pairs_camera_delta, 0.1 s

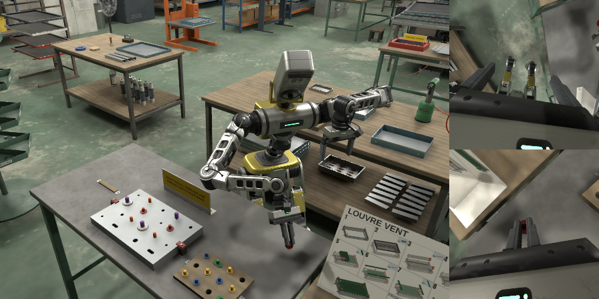R 236 334 1345, 18 98 -7, -95 15 -27, 11. L 432 20 1449, 0 87 50, -94 17 -29, 110. Base. Camera 1051, 0 -87 -50

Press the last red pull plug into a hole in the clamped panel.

R: position x=-54 y=-6 z=+3 rotation rx=+0.4 ry=+4.6 rz=+3.0 grip=-11 | L: position x=+0 y=+0 z=+0
